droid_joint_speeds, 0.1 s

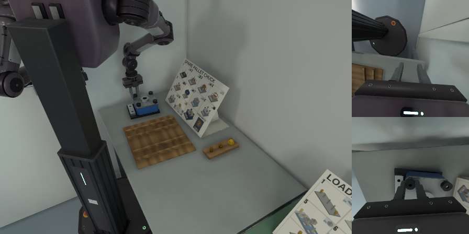R joints 58 6 -103 61 -60 -21 -80, 425 -2 841, 0 0 -100, 69 -72 0, 25. L joints -43 0 4 130 -34 -86 -14, 228 202 940, 0 0 -100, 70 71 0, 37. Torso joints 924. Base. Camera -671 -554 1590, 76 21 -61, 24 -97 -2

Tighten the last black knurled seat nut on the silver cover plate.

[-0.29, 0.01, 0.54, -0.13, -0.20, -0.43, 1.65, 1.00, 0.01, -0.01, 0.01, 0.00, 0.00, 0.00, -0.01, 0.67, 0.000, 0.000, 0.000, 0.00]
